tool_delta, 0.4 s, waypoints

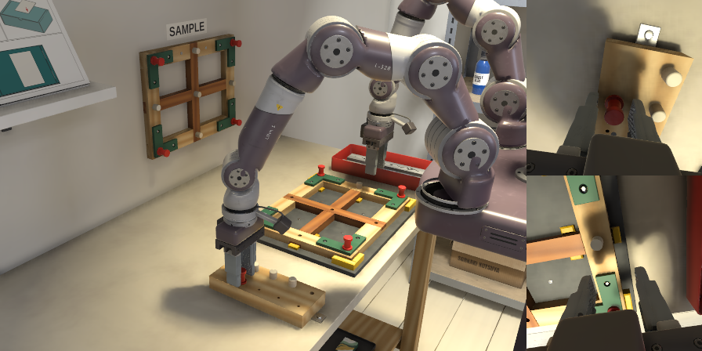R 312 560 1341, 0 100 0, 56 0 83, 46. L -35 609 897, 1 100 0, 56 -1 83, 36. Base. Camera 647, 1 40 91, 100 -2 0

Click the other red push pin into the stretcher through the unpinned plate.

R500500500500501501500 L500500504501499500464 B500500500
